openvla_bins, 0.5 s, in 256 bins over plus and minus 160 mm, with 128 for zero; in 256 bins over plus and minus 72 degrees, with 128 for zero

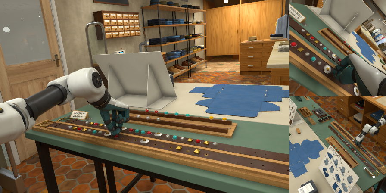R -100 117 743, 12 95 28, 46 -30 83, 0, tips 15 41 124, 24 50 125, 6 48 123, -10 40 63, -21 39 57. Base. Camera 343, -10 -96 -27

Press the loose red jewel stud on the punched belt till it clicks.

129 135 129 128 128 128 0 128 128 128 128 127 128 128 127 128 128 128 127 128 129 127 128 128 128
